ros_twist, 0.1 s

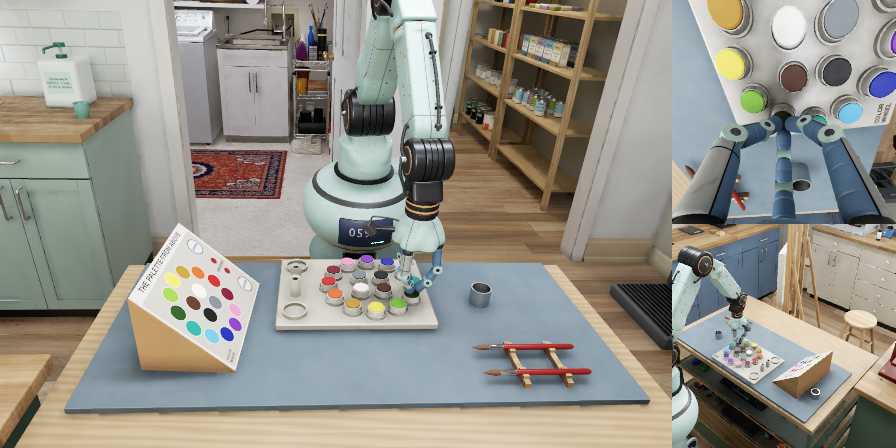R 442 42 67, 0 0 -100, -78 63 0, 5, tips 0 -11 147, 9 5 147, -9 5 147. Base. Camera 1213 -171 591, -89 7 -45, 6 100 3

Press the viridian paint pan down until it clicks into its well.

twist: {linear: {x: -0.105, y: 0.031, z: -0.006}, angular: {x: 0.00, y: 0.00, z: 0.00}}
gripper: {position: 0.006}
thumb: {thumb_x: 0.000, thumb_y: 0.000, thumb_z: 0.000}
index: {index_x: 0.000, index_y: 0.000, index_z: 0.000}
middle: {middle_x: 0.000, middle_y: 0.000, middle_z: 0.000}
cmd_vel: {linear: {x: 0.000, y: 0.000}, angular: {z: 0.00}}
